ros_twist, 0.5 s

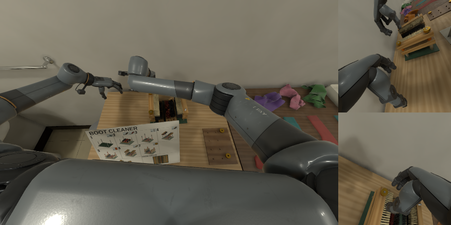R 578 160 232, -11 -1 -99, 99 -10 -10, 46, tips 17 15 124, 26 78 125, 6 78 124, -13 40 66. L 542 381 192, 0 0 -100, -58 82 0, 82, tips 17 2 124, 28 -96 125, 6 -96 125, -13 -41 66. Base. Head 4 60. Camera 117 5 743, 50 3 -87, 7 -100 0

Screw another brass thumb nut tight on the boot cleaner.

right_twist: {linear: {x: 0.029, y: -0.140, z: 0.159}, angular: {x: 0.00, y: 0.05, z: 0.33}}
right_gripper: {position: 0.047}
right_thumb: {thumb_x: 0.000, thumb_y: 0.000, thumb_z: 0.000}
right_index: {index_x: 0.000, index_y: 0.000, index_z: 0.000}
right_middle: {middle_x: 0.000, middle_y: 0.000, middle_z: 0.000}
right_ring: {ring_x: 0.000, ring_y: 0.000, ring_z: 0.000}
left_twist: {linear: {x: 0.000, y: 0.000, z: 0.000}, angular: {x: 0.00, y: 0.00, z: 0.00}}
left_gripper: {position: 0.083}
left_thumb: {thumb_x: 0.000, thumb_y: 0.000, thumb_z: 0.000}
left_index: {index_x: 0.000, index_y: 0.000, index_z: 0.000}
left_middle: {middle_x: 0.000, middle_y: 0.000, middle_z: 0.000}
left_ring: {ring_x: 0.000, ring_y: 0.000, ring_z: 0.000}
cmd_vel: {linear: {x: 0.000, y: 0.000}, angular: {z: 0.000}}
head: {pan: 0.00, tilt: 0.00}
